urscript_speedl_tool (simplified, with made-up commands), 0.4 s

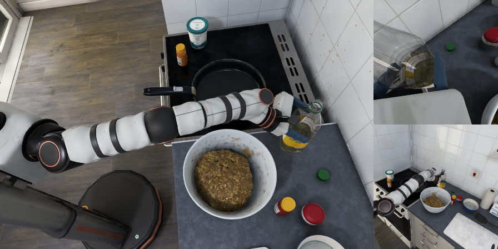R 288 721 316, 84 47 -28, -32 0 -95, 96. Camera 860, -8 88 46, 100 9 0

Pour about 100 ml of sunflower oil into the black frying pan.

speedl(in_tool([0.004, -0.004, -0.008, 0.00, 0.00, 0.00]), a=5)
rq_move(0)
